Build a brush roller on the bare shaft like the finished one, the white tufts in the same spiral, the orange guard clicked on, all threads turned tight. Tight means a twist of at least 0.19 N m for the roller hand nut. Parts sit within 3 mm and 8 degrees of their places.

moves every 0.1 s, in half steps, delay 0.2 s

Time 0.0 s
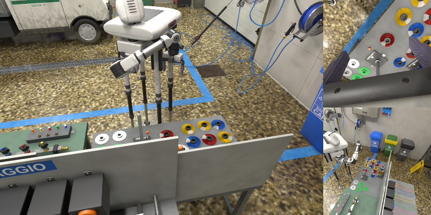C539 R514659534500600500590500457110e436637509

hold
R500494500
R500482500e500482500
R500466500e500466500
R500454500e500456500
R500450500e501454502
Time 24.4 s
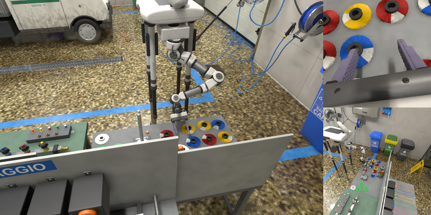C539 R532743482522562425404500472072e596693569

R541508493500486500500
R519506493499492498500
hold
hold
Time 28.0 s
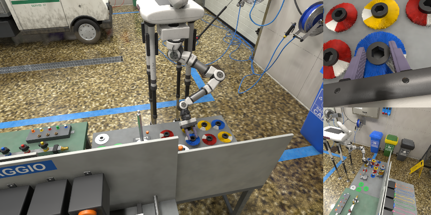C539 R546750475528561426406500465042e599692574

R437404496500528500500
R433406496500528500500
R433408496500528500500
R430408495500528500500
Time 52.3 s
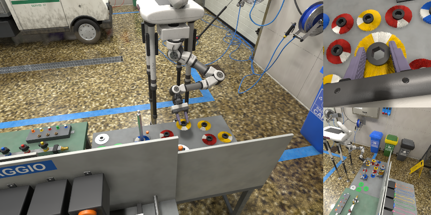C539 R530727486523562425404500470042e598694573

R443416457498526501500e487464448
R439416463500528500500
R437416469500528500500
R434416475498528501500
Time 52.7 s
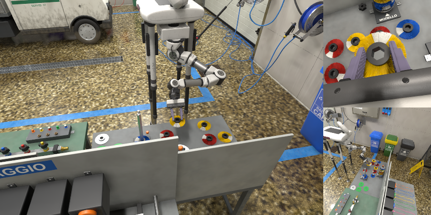C539 R520711478510562422401500487042e596686561

R429416479498528501500
R426420486500530500500
R421422490500530500500
R417426495498530501500
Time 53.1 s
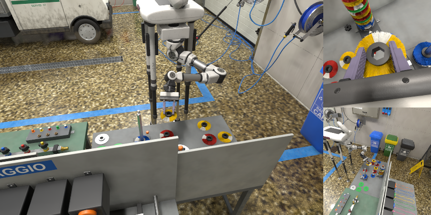C539 R505693472494562422400500508042e592675550

R412432499498530501500
R406442500500532500500
R402454500500532500500
R404476497498526501500
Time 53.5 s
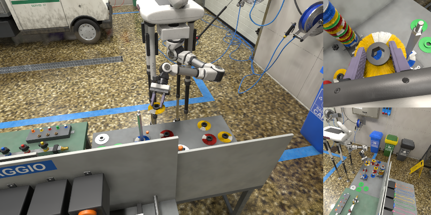C539 R487677471476562425405500530042e585666539

R412496490498522501500
R436510488500516500500
R461514488500508500500
R481510494
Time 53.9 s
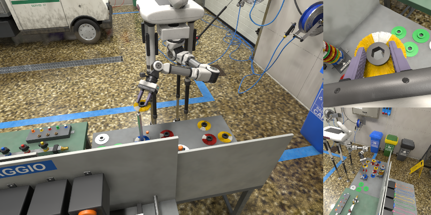C539 R465671469461562432413500550042e574661529

hold
hold
hold
R500504491500502500500
R497510486
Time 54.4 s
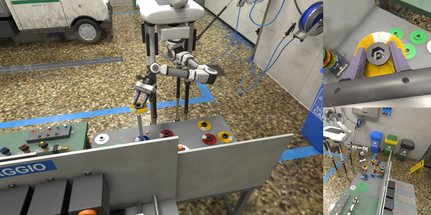C539 R461673468459562433414500552042e570662527

R496522488501502502500
R498532496
R500534500
R501532502
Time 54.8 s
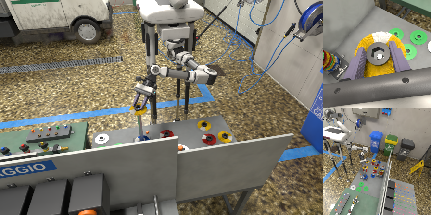C539 R461676466458562433415500553042e570664527

R500528500
R500528500
R500538500
R500554500
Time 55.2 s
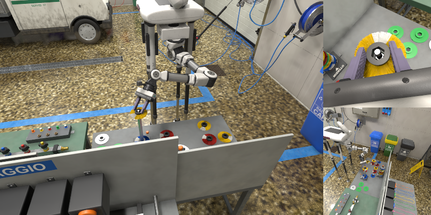C539 R461683466458562433415500553042e571668528

R500574500
R501590502
R500596500
R502598499
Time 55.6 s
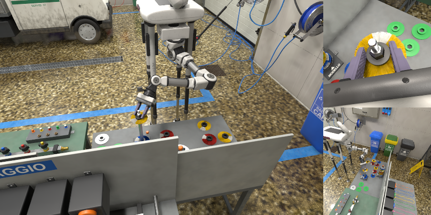C539 R461694466458562433415500553042e571675530

R502596499
R500598500
R500598500
R500594500e493556526
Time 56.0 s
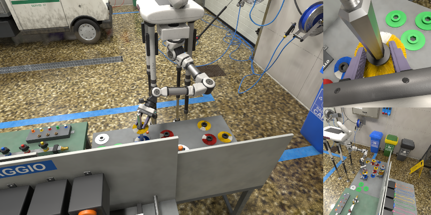C539 R461715466458561433415499553042e572687534

R503578501
R500560500
R500538500
R500520500500500500530
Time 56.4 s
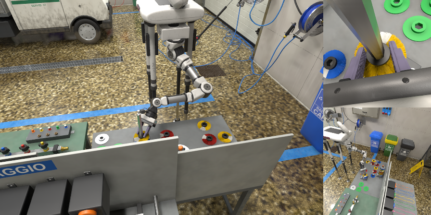C539 R461735466458561433415500553042e570698539

hold
R502496499
hold
R500498500
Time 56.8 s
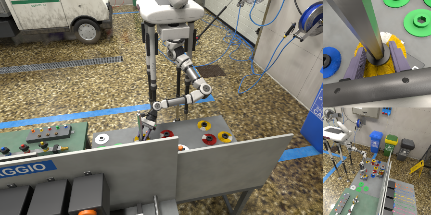C539 R461740466458561433415500553042e569701540

hold
hold
hold
hold
R507494519
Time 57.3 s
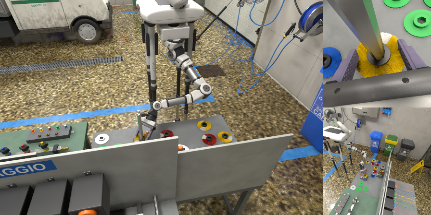C539 R461740466458561433415500553072e569700540

R513486540500504500500
R505482563500508500500
R484482575500510500500e513506516
R445488570500514500500e484512495
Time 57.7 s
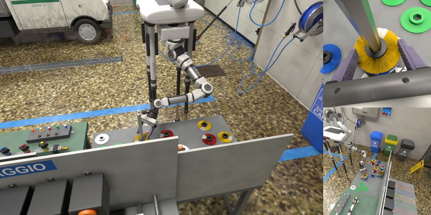C539 R463738472457561434416500555072e572700542

R413494550500516500500e451510469
R394500524500518500500e428506451
R388504500500516500500e417502446
R390508481500516500500e411496446
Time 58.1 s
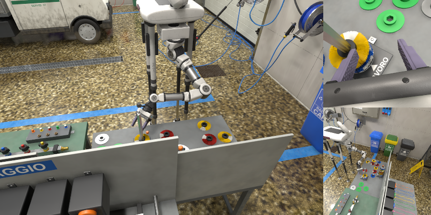C539 R449736485450561439422500563072e569702541

R394510471500516500500e411488451
R397512460500514500500e411484455
R400514452500514500500e411480460
R405516445500514500500
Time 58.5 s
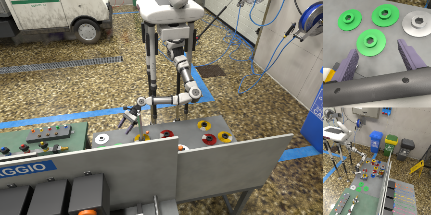C539 R428737481444562444429500571072e551701530

R411518442498514501500
R420522444498514501500
R431524447501512502500
R453524459501508502500
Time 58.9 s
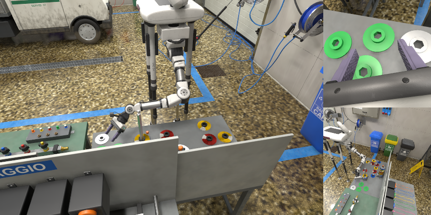C539 R407741471439562451437500578072e531695522

R470520472498506501500
R488512486
R497504495
R501500497500500500500
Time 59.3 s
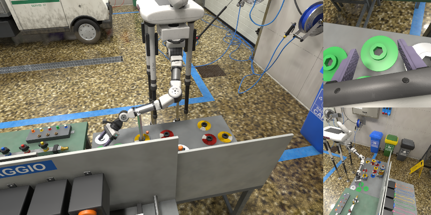C539 R395746462435561455443500582072e517691519

hold
R502500499
hold
hold
hold
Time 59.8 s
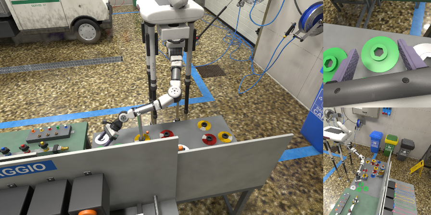C539 R395746462435561455443500582072e517691519

R500502500
hold
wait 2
R489518492500500500488
R480538483
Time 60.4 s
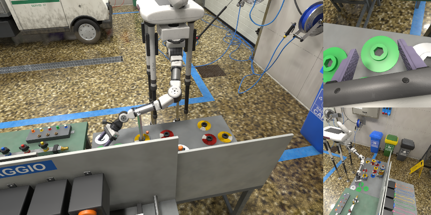C539 R396747462435561455443500582072e517691519

R480550483
R487550487
R494538492
R497524499
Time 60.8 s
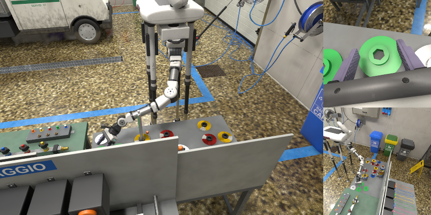C539 R392755458435562455443500582062e511693520

R500510500
R500504500
hold
R500500500500500500460
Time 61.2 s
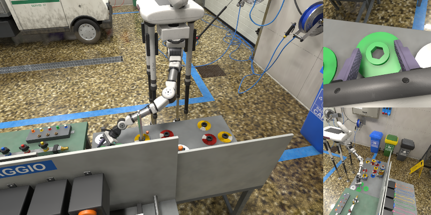C539 R392759458435561455443500582060e507695522

R500500500500500500460
R500500500500500500460
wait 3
R500500500500500500460
R500500500500500500490
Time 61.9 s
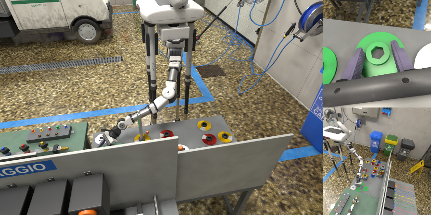C539 R392759458435561455443500582043e507695522

R500500500500500500490
R500500500500500500490
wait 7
R498498501
hold
hold
hold
R502480499
R501456497500498500500
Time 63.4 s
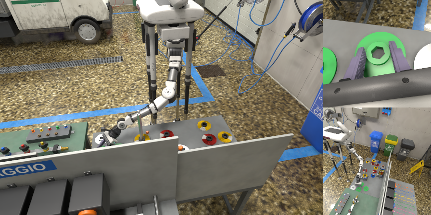C539 R391759458435561455443500582042e507695522

R503432496500496500500
R506416495500494500500
R511402490500492500500
R514396488500490500500
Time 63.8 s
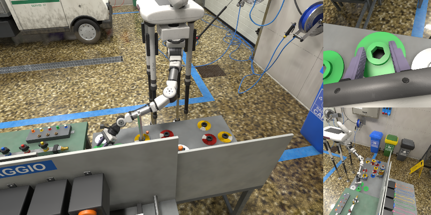C539 R392751458436561454442500582042e510691520

R520394486500488500500
R525396483500486500500
R531398482500484500500
R536400482500484500500
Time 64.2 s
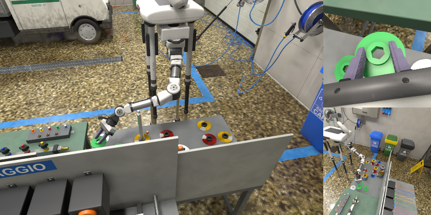C539 R395729455439561450436500577042e515682516

R543400483502482499500
R548404485502478499500
R556408487500476500500
R563412493500474500500
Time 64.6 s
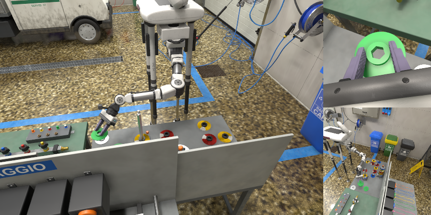C539 R403707452446562443427500569042e521672514

R572416497499470498500
R579422505499468498500
R583430514500466500500
R587438521500464500500
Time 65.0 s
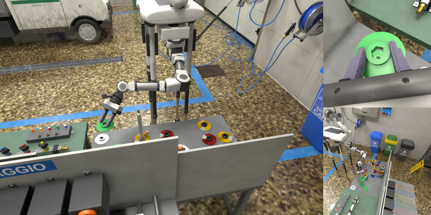C539 R416688450458562433415500553042e528663513

R589450529500462500500
R589462536502462499500
R588474541502462499500
R585488545499462498500
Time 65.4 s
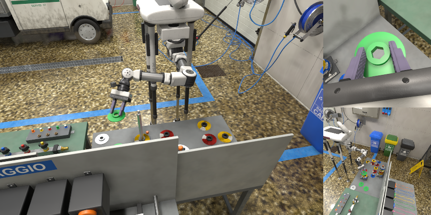C539 R432675454474561425405500533042e537656513

R577502542499464498500
R568514538502468499500e521494505
R553520525502476499500
R537522515502484499500e518494504
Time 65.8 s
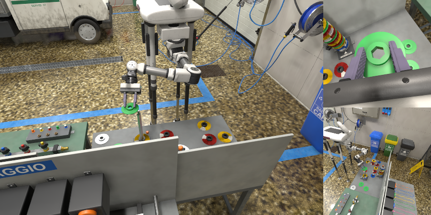C539 R453670464498561421400500502042e543653515

R519516506e511490504
hold
R500502500500500500500
hold
